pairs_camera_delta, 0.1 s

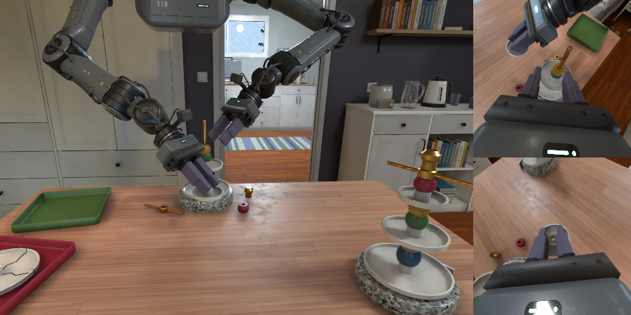R -61 60 625, 65 74 -18, -51 25 -82, 20. L -47 -54 755, -59 76 -27, -64 -24 73, 43. Base. Camera 1186, 1 -95 -30

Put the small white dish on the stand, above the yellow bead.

R: position x=-2 y=-50 z=+7 rotation rx=+0.1 ry=-0.2 rz=-0.4 grip=-9 | L: position x=+34 y=+21 z=-1 rotation rx=+0.0 ry=-0.1 rz=-0.1 | base forward=+0 left=+0 turn_left=+0.0
